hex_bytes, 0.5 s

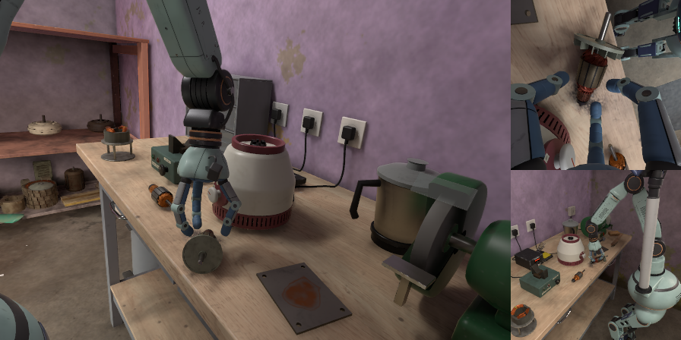R -78 293 494, 1 97 -22, -98 5 17, 50, tips 0 -49 146, 22 12 147, -22 12 147. Camera 342, 3 33 94, 100 -9 0

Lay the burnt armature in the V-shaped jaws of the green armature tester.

7EF7D08EB800800800A68800800800800800800800800800
